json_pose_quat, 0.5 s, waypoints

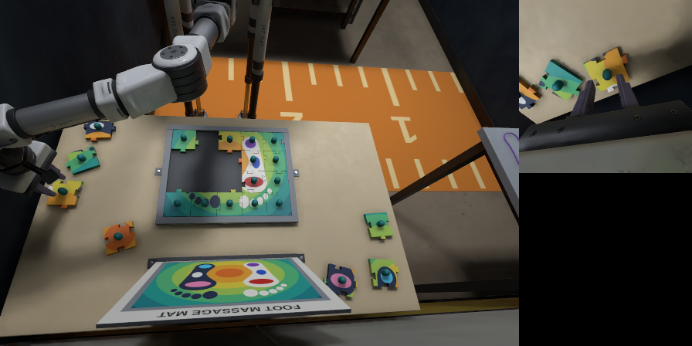R 723 -396 62, -2 0 -100, 97 -24 -2, 36. Base. Camera 999 30 711, -43 13 -89, 5 99 12
{"arm": {"position": [0.723, -0.396, 0.062], "rotation": [0.004, -0.786, -0.618, 0.007], "gripper": 0.036}, "base": [0.000, 0.000, 0.000]}

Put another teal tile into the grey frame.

{"arm": {"position": [0.727, -0.397, 0.043], "rotation": [0.001, -0.785, -0.620, 0.006]}}
